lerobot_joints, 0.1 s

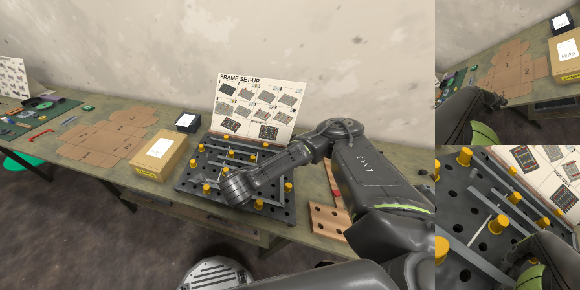R joints 83 31 -108 134 45 -103 131, 354 -118 876, -4 0 -100, 90 -44 -3, 10, tips 15 34 124, 23 59 125, 7 59 125, -10 42 56, -22 42 51. L joints 74 108 -34 120 104 -86 20, 302 432 1179, 0 0 -100, -100 0 0, 96, tips 15 12 123, 21 -106 124, 4 -106 125, -13 -107 122, -28 -104 102. Torso joints 419. Base. Head -10 45. Camera 101 -12 1391, 70 -13 -71, -18 -98 0
{"right_j1.pos": 83.5, "right_j2.pos": 31.2, "right_j3.pos": -108.2, "right_j4.pos": 134.0, "right_j5.pos": 45.1, "right_j6.pos": -103.1, "right_j7.pos": 131.1, "right_grip.pos": 10, "right_thumb_x.pos": 15.3, "right_thumb_y.pos": 33.9, "right_thumb_z.pos": 124.2, "right_index_x.pos": 23.3, "right_index_y.pos": 59.1, "right_index_z.pos": 125.0, "right_middle_x.pos": 7.1, "right_middle_y.pos": 58.8, "right_middle_z.pos": 125.5, "right_ring_x.pos": -10.0, "right_ring_y.pos": 42.5, "right_ring_z.pos": 56.0, "right_little_x.pos": -21.7, "right_little_y.pos": 41.6, "right_little_z.pos": 50.7, "left_j1.pos": 73.5, "left_j2.pos": 107.7, "left_j3.pos": -34.1, "left_j4.pos": 120.4, "left_j5.pos": 104.0, "left_j6.pos": -86.1, "left_j7.pos": 19.7, "left_grip.pos": 100, "left_thumb_x.pos": 15.1, "left_thumb_y.pos": 12.0, "left_thumb_z.pos": 123.1, "left_index_x.pos": 21.1, "left_index_y.pos": -105.7, "left_index_z.pos": 124.2, "left_middle_x.pos": 4.0, "left_middle_y.pos": -106.2, "left_middle_z.pos": 125.3, "left_ring_x.pos": -12.5, "left_ring_y.pos": -106.9, "left_ring_z.pos": 121.5, "left_little_x.pos": -28.1, "left_little_y.pos": -104.4, "left_little_z.pos": 102.2, "t1.pos": 418.8, "forward.pos": 0.0, "left.pos": 0.0, "turn_left.pos": 0.0, "pan.pos": -10.1, "tilt.pos": 44.9}

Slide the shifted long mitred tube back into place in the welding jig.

{"right_j1.pos": 83.3, "right_j2.pos": 31.1, "right_j3.pos": -108.2, "right_j4.pos": 134.0, "right_j5.pos": 45.0, "right_j6.pos": -103.1, "right_j7.pos": 131.2, "right_grip.pos": 12, "right_thumb_x.pos": 15.3, "right_thumb_y.pos": 31.7, "right_thumb_z.pos": 124.3, "right_index_x.pos": 23.4, "right_index_y.pos": 61.2, "right_index_z.pos": 125.1, "right_middle_x.pos": 7.0, "right_middle_y.pos": 60.8, "right_middle_z.pos": 125.5, "right_ring_x.pos": -10.5, "right_ring_y.pos": 42.0, "right_ring_z.pos": 56.6, "right_little_x.pos": -21.4, "right_little_y.pos": 41.6, "right_little_z.pos": 50.6, "left_j1.pos": 73.5, "left_j2.pos": 107.6, "left_j3.pos": -34.1, "left_j4.pos": 120.4, "left_j5.pos": 104.0, "left_j6.pos": -86.1, "left_j7.pos": 19.6, "left_grip.pos": 100, "left_thumb_x.pos": 15.0, "left_thumb_y.pos": 12.0, "left_thumb_z.pos": 123.1, "left_index_x.pos": 21.1, "left_index_y.pos": -105.6, "left_index_z.pos": 124.2, "left_middle_x.pos": 4.0, "left_middle_y.pos": -106.2, "left_middle_z.pos": 125.3, "left_ring_x.pos": -12.6, "left_ring_y.pos": -106.9, "left_ring_z.pos": 121.5, "left_little_x.pos": -28.2, "left_little_y.pos": -104.3, "left_little_z.pos": 102.2, "t1.pos": 418.9, "forward.pos": 0.0, "left.pos": 0.0, "turn_left.pos": 0.0, "pan.pos": -10.0, "tilt.pos": 44.9}
